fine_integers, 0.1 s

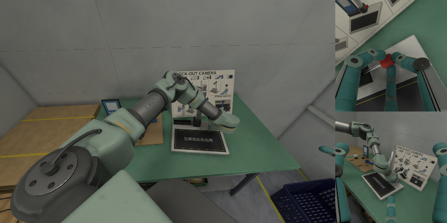R 536 -176 346, 8 99 9, 94 -4 -35, 142, tips 0 -82 147, 71 41 147, -71 41 147. L 662 192 50, 59 39 -71, 57 -82 2, 16, tips 0 9 148, 16 -9 146, -17 -10 147. Base. Head 41 41. Camera 91 54 598, 57 49 -66, 65 -76 0
53584,-17613,34619,-13264,-8436,-10295,14210,0,-8187,14666,7071,4081,14674,-7074,4083,14672,66237,19209,5010,-25969,-8189,-10832,1570,0,937,14773,1636,-947,14647,-1672,-958,14659,0,0,0,7116,7193

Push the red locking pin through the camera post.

53581,-17589,34623,-13279,-8446,-10291,14210,0,-8180,14669,7068,4079,14675,-7068,4079,14675,65623,19965,4966,-25964,-8179,-10826,99,0,699,14676,1204,-669,14481,-1361,-808,14518,-2,1,4,7104,7194
